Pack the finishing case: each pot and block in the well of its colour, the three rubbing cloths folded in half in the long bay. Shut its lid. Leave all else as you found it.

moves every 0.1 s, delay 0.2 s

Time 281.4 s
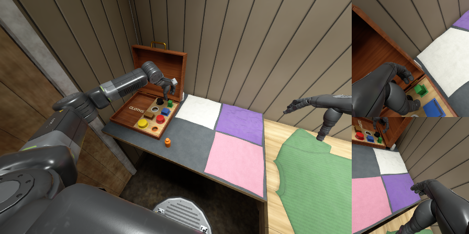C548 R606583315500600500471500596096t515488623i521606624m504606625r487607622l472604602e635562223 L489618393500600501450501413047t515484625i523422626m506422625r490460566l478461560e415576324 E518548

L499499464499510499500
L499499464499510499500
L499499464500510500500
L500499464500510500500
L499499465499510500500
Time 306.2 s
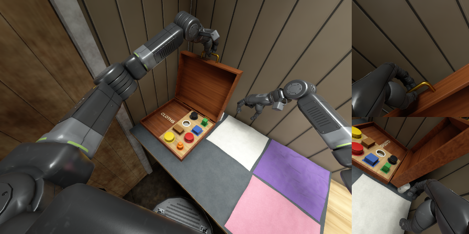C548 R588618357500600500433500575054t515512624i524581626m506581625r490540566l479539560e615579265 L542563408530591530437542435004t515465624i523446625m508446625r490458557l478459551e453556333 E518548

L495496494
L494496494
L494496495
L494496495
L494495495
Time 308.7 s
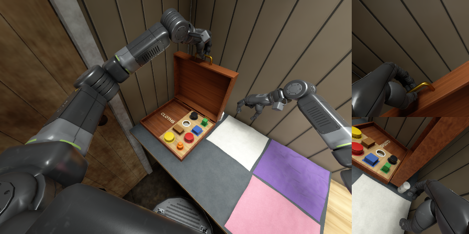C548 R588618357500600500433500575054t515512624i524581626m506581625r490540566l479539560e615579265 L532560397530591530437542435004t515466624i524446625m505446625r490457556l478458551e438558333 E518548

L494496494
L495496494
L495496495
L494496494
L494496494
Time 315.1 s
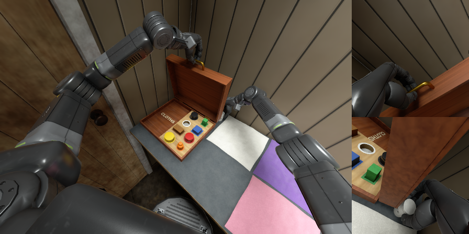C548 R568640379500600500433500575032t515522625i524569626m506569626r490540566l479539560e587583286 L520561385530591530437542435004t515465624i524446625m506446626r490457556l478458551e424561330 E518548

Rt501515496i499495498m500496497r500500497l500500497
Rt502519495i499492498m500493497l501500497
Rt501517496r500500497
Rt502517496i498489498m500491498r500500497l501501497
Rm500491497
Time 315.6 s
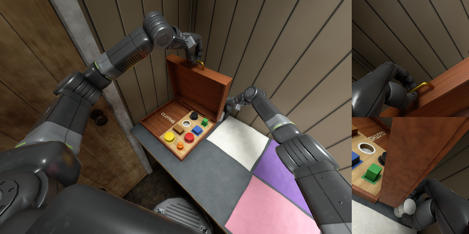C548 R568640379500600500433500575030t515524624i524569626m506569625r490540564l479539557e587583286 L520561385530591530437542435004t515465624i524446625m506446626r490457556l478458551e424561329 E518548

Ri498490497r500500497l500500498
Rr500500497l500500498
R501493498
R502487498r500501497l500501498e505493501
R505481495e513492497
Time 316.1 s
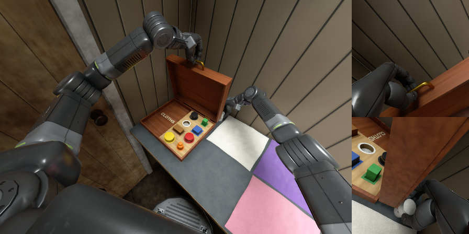C548 R568640379500600500433500575030t515523624i524568625m506568625r491540559l479540553e587583286 L520561385530591530437542435004t515465624i524446625m506446626r490457556l478458551e424561329 E518548

R509477490
R515479483m500492498r499501499l500501499
R518484479
R520488476
R519489476t501518496m500492497r500502499
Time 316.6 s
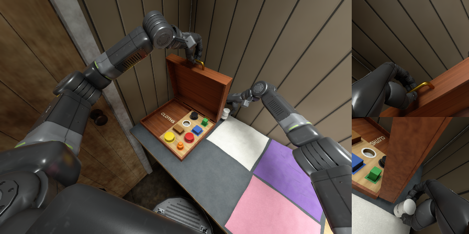C548 R573630374500600500433500575030t515523624i524568625m506568625r490541557l479541551e596581282 L520560385530591530437542435004t515465624i524446625m506446626r490457556l478458551e424560329 E518548

R520488476
R518489476
R515489474
R509489473500501500500
R499490472500503500500
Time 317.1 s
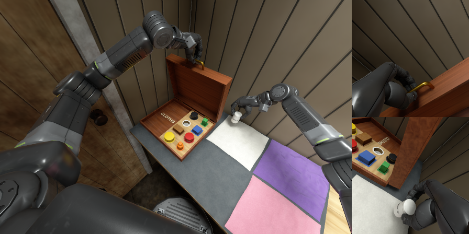C548 R584625362500600500433500575030t515523624i524568625m506568625r490543556l478541551e609582270 L520560385530591530437542435004t515465624i524446625m506446626r490457556l478458551e423560330 E518548

R489491472500504500500
R482493474500504500500
R479494476500504500500e510499485
R478495477499505500500
R478495476499505500500
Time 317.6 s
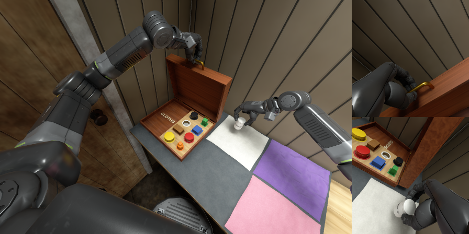C548 R581621349500600501437500578030t515523624i524568625m506568625r490543556l478541551e618583258 L520560386530591530437542435004t515465624i524446625m506446626r490457556l478458551e423560330 E518548

R477495476500505500500
R478494477500504500500
R479494478500504500500
R482495480500504500500
R487496486500503500500 Lt504475490i496512495
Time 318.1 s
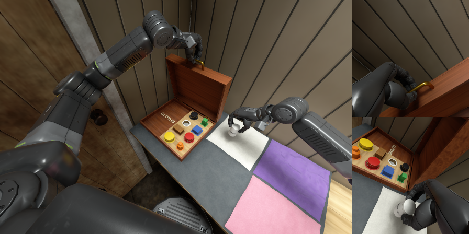C548 R568618336501600500445500583030t515523624i524568625m506568625r490543556l478541551e622583251 L520560386530591530437542435004t515465624i524446625m506446626r490457556l478458551e424560330 E518548

R492497491
R496499495
hold
Lt504474489i499511495
hold
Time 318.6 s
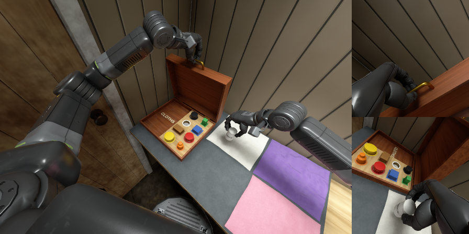C548 R563618331501600501448500585030t515523624i524568625m506568625r490543556l478541551e623583249 L520560386530591530437542435004t515465624i522446625m506446626r490457556l478458551e424560330 E518548

hold
hold
hold
R499499500
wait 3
L501497500
L502497502
L503496503e506496502
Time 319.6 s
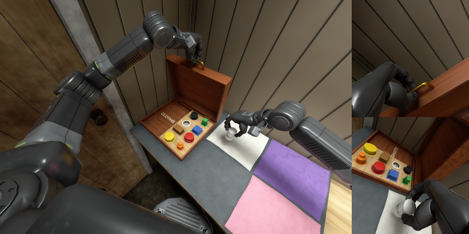C548 R563618331501600500448500585030t515523624i524568625m506568625r490543556l478541551e623584250 L520560386530591530437542435004t515465624i523446625m506446626r490457556l478458551e424560330 E518548

L504496504e506495502
L505497505e506495502
L505497505e507498502
L506497505
L507497506
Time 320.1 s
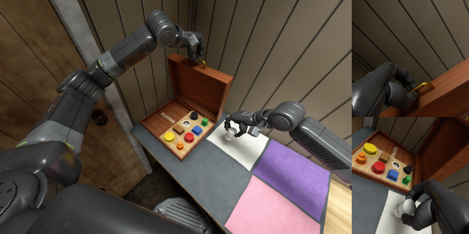C548 R563618331501600500448500585030t515523624i524568625m506568625r490543556l478541551e622584250 L522560388530591530437542435004t515465624i523446625m506446626r490457556l478458551e426559331 E518548

L507497507t503474489m500512493
L508497507
L508497507
L508497507m498510494
L508497508
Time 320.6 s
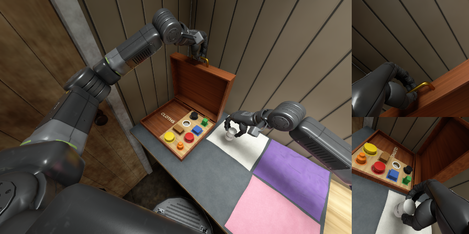C548 R563618331501600500448500585030t515523624i524568625m506568625r490543556l478541551e622584250 L527560392529591530437542435004t515465624i523446625m508446625r490457556l478458551e432558332 E518548

L509498508
L509498508
L508498508
L508498507
L508499507
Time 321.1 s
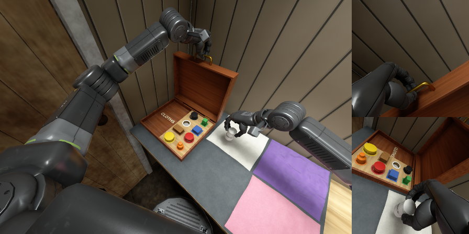C548 R563618331501600500448500585030t515523624i524568625m506568625r490543556l478541551e622584250 L532560398529591530437542435004t515465624i523446625m507445626r490457556l478458551e438558333 E518548

L508499507
L508499507
L507499507t503476490m498512493
L507499506
L506500506
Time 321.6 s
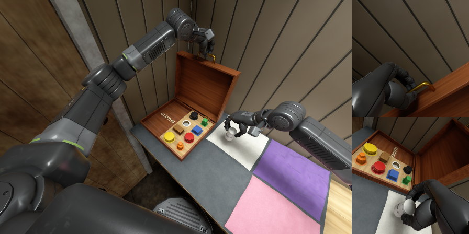C548 R563618331501600500448500585030t515523624i524568625m506568625r490543556l478541551e622584250 L536561402529591530437542435004t515465624i523445625m507445626r490457556l478458551e445557334 E518548

L506500506
L505500505
L504500504
L503499503
L503499502
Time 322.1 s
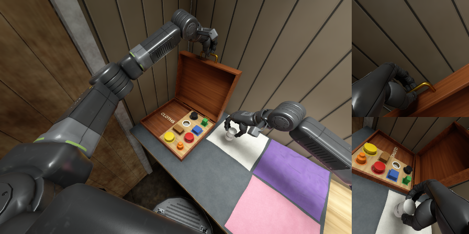C548 R563618331501600500448500585030t515523624i524568625m506568625r490543556l478541551e622584250 L540562406530591530437542435004t515465624i523446625m506445625r490457556l478458551e450556334 E518548

L501499501
hold
hold
L498496498
hold
L499497499
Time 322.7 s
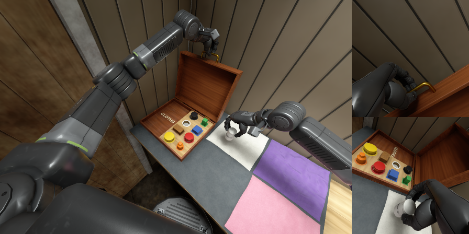C548 R563618331501600500448500585030t515523624i524568625m506568625r490543556l478541551e622584250 L542562408530591530437542435004t515465624i523446625m505445625r490457556l478458551e453556334 E518548

hold
Lt502483493i498507497m500510495
Lt502491497i499504499m500507497
R499499500 Lt501497500i500501500m500504499r500501501l501501501
L500506500t501498500i500501500m500502499
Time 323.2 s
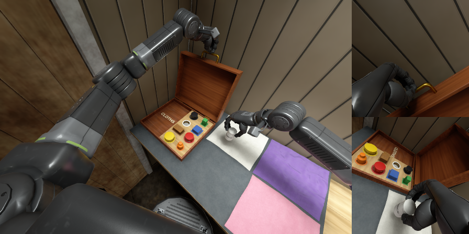C548 R563618332501600501448500585030t515523624i524568625m506568625r490543556l478541551e623584250 L542561408530590531437543435000t515457621i522450623m506448624r490457556l478458551e453555334 E518548

Lt501505501i501494501m500495500r500502503l501502503
Lt501513502i501490501m500488501r500502507l501502506
Lt500517502i502485501m500484501r500501505l500501504
Lt500516502i500488501
Lt500508500i500493500r500500502l500500502
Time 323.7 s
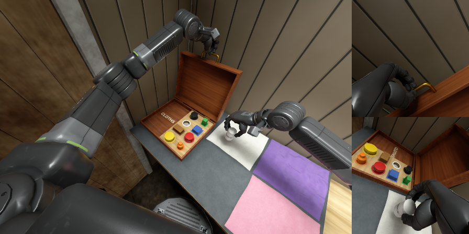C548 R563618332501600500448500585030t515523624i524568625m506568625r490543556l478541551e622584250 L542562408530590531437543435009t515465623i524442625m506441625r490460562l479461556e453555334 E518548

Lt500502500
Lt500499500r500500502l501501502
Lr500500502l501500501
Ll500500501
Ll500500501
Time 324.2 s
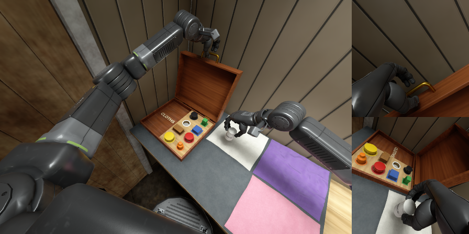C548 R563618331501600500448500585030t515523624i524568625m506568625r490543556l478541551e622584250 L542562408530591530437542435028t515475624i524432625m506432625r490459565l479461559e453556334 E518548

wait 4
L499499499
hold
Rt502518495i499491498
hold
hold
R495499502500501500500 L499498498
R490499505 L499497498
R482498508500502500500 L497494498
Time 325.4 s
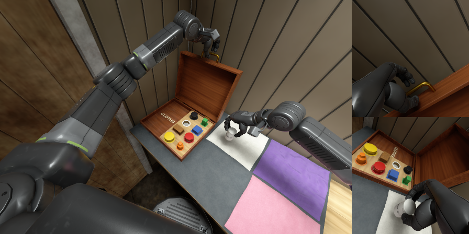C548 R563618331501600500448500585030t515524624i524568626m506568625r490543556l478541551e622584250 L542562408530591530437542435028t515475624i524432625m506432625r490459566l478461560e453556334 E518548

R476498512500503500500 L496491497
R473498514500504500500 L496489496
R473499514500504500500 L497489496
R472499513500503500500 L497489496
R472499513500503500500 L497489496
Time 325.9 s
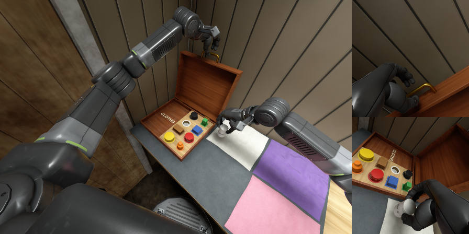C548 R554618337500600500452500588030t516524624i524568626m506568625r490543556l478541551e616586258 L541560407530591530437542435028t515475624i524432625m506432625r490459566l478461560e452554334 E518548

R473498514501503500500 L497489496
R474498515501503500500 L497490496
R474499515500503500500 L497490495
R474499516500503501500 L497489495
R475498517501503501500 L497489494
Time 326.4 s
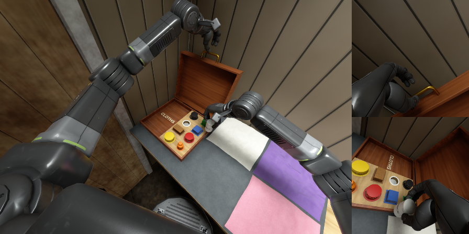C548 R541618344500600500457500590030t516524624i524568626m506568625r490543556l478541551e606588270 L540555406530591530437542435028t515475624i524432625m506432625r490459566l478461560e451552334 E518548

R476498518501502500500 L498490494
R477499518500502500500 L498491494
R477499519500502500500 L498490493
R478500520501502500500e476493517 L498491492
R478501519501502500500 L498491492
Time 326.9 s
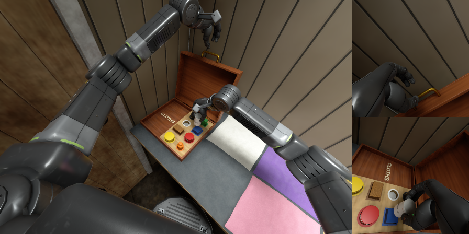C548 R527618354499600499461500592030t516524624i524568626m506568625r490543556l478541551e593588280 L539550403530591530437543435028t515475624i524432625m506432625r490459566l478461560e450550334 E518548

R481508516 L498491492
R485515513500501500500 L499491491
R492521507 L499492492
R497522501 L499492493
R500517499 L500494494
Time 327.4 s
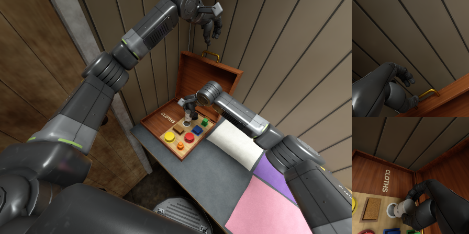C548 R517621364500600499464500593030t516524624i524568626m506568625r490543556l478541551e581586287 L538546400530590530437543435028t515475624i524432625m506432625r490459566l478461560e449549334 E518548

R501510499
L501498497
hold
hold
hold
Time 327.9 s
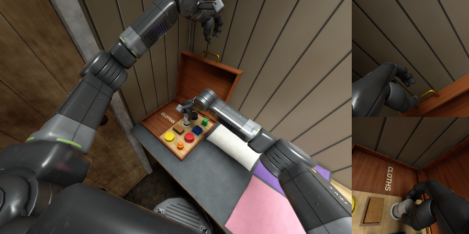C548 R515630365500600499464501593030t516524624i524568626m506568625r490543556l478541551e579590286 L537544398530591530437543435028t515475624i524432625m506432625r490459566l478461560e448548334 E518548

hold
hold
R502499499 L502499498
hold
hold
R500498498
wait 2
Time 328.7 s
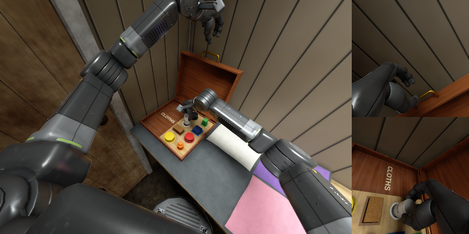C548 R516630365500600499464500593030t516524624i524568626m506568625r490543556l478541551e579590286 L538543398530591530437542435028t515475624i524432625m506432625r490459566l478461560e448548334 E518548

R500501499
R500503499
R499503499
R499503499
R500503499
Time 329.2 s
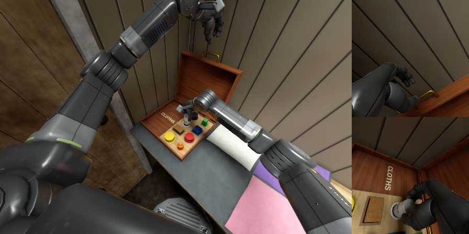C548 R515631365500600499464500593030t516524624i524568626m506568625r490543556l478541551e579590286 L538543398530591530437542435028t515475624i524432625m506432625r490459566l478461560e448548334 E518548

R501504499
R501504499
R500504499
R500504499
R500504499
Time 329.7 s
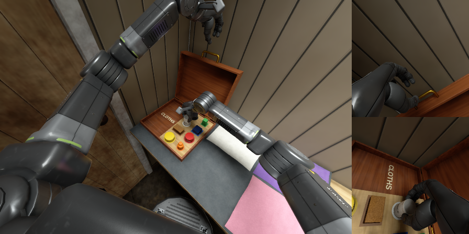C548 R515633365500600499464500593030t516524624i524568626m506568625r490543556l478541551e578591285 L538543398530591530437542435028t515475624i524432625m506432625r490459566l478461560e448548334 E518548

R501504498
R501504498
R501504499
R500504499
R500503499
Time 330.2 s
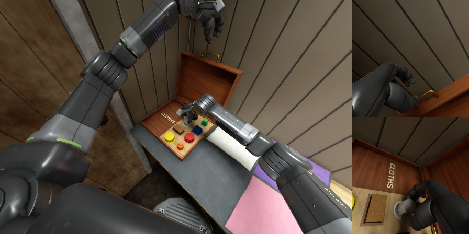C548 R515636365500600499464500593030t516524624i524568626m506568625r490543556l478541551e578593285 L538543398530591530437542435028t515475624i524432625m506432625r490459566l478461560e448548334 E518548

R500503499
R501504499
R500499499
R501498499
hold
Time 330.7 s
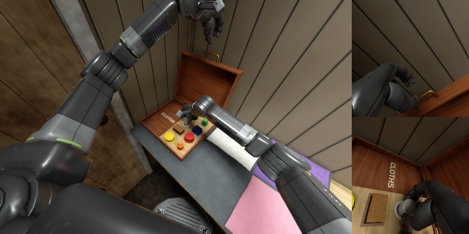C548 R515638365499600500464500593030t515523624i524568626m506568625r490543556l478541551e577593285 L538543398530591530437543435028t515475624i524432625m506432625r490459566l478461560e448548334 E518548

hold
hold
hold
Rt501516496i499492498m500493498
Rt500507499i499496499m500497499
Rt500499500i500501500m500501500
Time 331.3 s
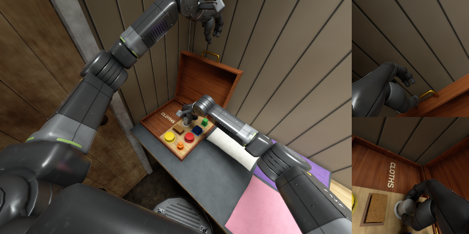C548 R515638365500600499464500593030t516523624i524568626m506568625r490543556l478541551e577593285 L538543398530591530437542435028t515475624i524432625m506432625r490459566l478461560e448548334 E518548

Rt500499500
Rt500499500i500502500m500502500
Rt500498500i500502500m500502500
Rt500497500i500504500m500504500
Rt500495500i500506500m500506500r500498504l500500503
R500499498t500497500i499505500r500499503l500499503
Rt500499500r500498506l501498506
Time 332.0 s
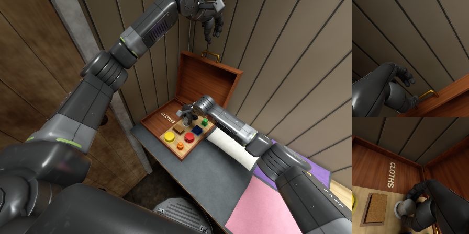C548 R515638365500600499464500593039t515519624i525573626m506573625r490543556l478541551e577593285 L538543398530591530437542435028t515475624i524432625m506432625r490459566l478461560e448548334 E518548

Rr500499504
R501499499r500500504l500500503
Rr500500502l500500502
Rr500500502l500500502
Rr500500502
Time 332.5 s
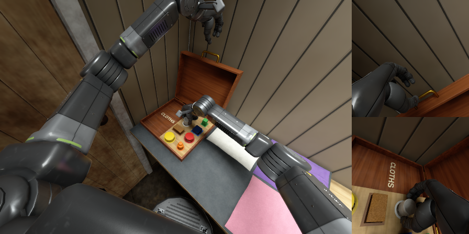C548 R515638365500600499464500593045t515517624i524577626m506577625r490541563l479540558e578593284 L538543398530591530437542435028t515475624i524432625m506432625r490459566l478461560e448548334 E518548

Rr500500502
R500494499r500499501 L500499497
R500488499r500499501 L500499494
R500478499 L499499491499500501500
R501469498 L498500488499501502500
R504464496500501500500 L498500486499501502500
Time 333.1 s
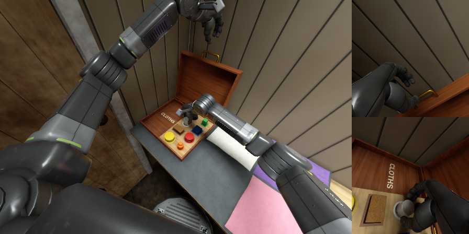C548 R515635365500600499464500593045t515517624i524577626m506577625r490540566l479539559e578593285 L538544396530591530437542435028t515475624i524432625m506432625r490459566l478461560e448548334 E518548

R509465492500503500500 L498500485498501501500
R516472486500504500500 L498500485498501501500
R524482480500506500500 L497500485498501502500
R528492476500507500500 L498500485
R530497475500508500500e529503483 L499499484499501502500
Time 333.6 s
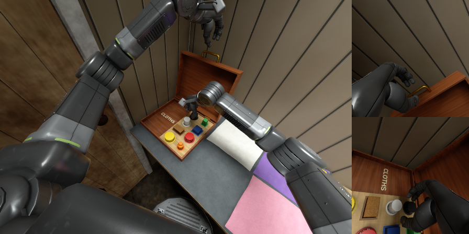C548 R520619361500600500469500595045t515517624i524577626m506577625r490540566l479539559e583587286 L536544390528592527435539435028t515475624i524432625m506432625r490459566l478461560e445548334 E518548

R530499475500508500500 L498500485499501502500
R530499475500508500500 L497500485498501502500
R530499475500508500500 L497501485498501502500
R529499476499507499500 L499501485498501502500
R529500476499507499500 L499502486498501502500
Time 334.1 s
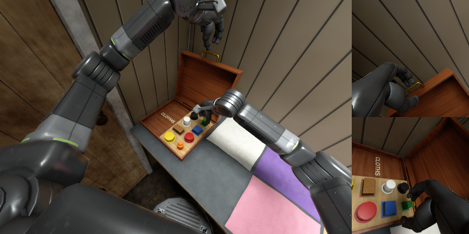C548 R536618349499600501483499599045t515517624i524577626m506577625r490540566l479539559e598589276 L534545382525594524432535435028t515475624i524432625m506432625r490459566l478461560e442549334 E518548

R530500476500508500500 L500502486
R532501478500509500500 L500503486498502502500
R532502481500510500500 L500504486498502502500
R534504485499511500500e519497477 L501504486498502502500
R535506488499511500500 L501505487498501502500
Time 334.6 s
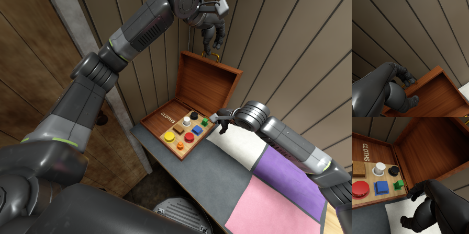C548 R552618337500600501498499600045t515517624i524577626m506577625r490540566l479539559e610591264 L534547375522595521430530436028t515475624i524432625m506432625r490459566l478461560e441549334 E518548

R535507491500511500500 L502505488498501502500
R536508493500512499500 L502506487498502502500
R535508493500512499500 L503506488499502502500
R535508493500512500500 L503507489499502502500
R536508493500512500500 L503507488498502502500e501499500
